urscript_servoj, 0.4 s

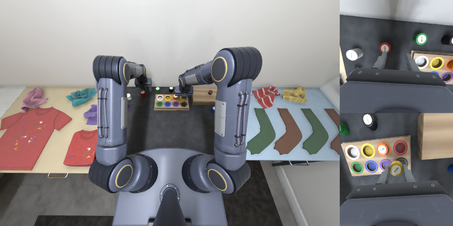R joints -28 49 -18 95 -17 32 29, 535 -88 909, 21 0 -98, -1 -100 0, 37. L joints -17 59 -26 74 2 39 0, 629 182 885, 21 0 -98, -1 -100 0, 53. Torso joints 552. Base. Head 0 60. Camera 41 0 1552, 50 0 -87, 0 -100 0
servoj([-0.4835, 0.8560, -0.3168, 1.6525, -0.2906, 0.5620, 0.4980]) # right
rq_move(169) # right
servoj([-0.2891, 1.0230, -0.4535, 1.2846, 0.0426, 0.6853, -0.0008]) # left
rq_move(132) # left
set_torso([0.552])
set_base([0.000, 0.000, 0.0000])
set_head([0.0008, 1.0479])

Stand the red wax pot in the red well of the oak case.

servoj([-0.5327, 0.9851, -0.2919, 1.4539, -0.2585, 0.6592, 0.5511]) # right
rq_move(177) # right
servoj([-0.2073, 1.0348, -0.4342, 1.2497, 0.0417, 0.6805, -0.0629]) # left
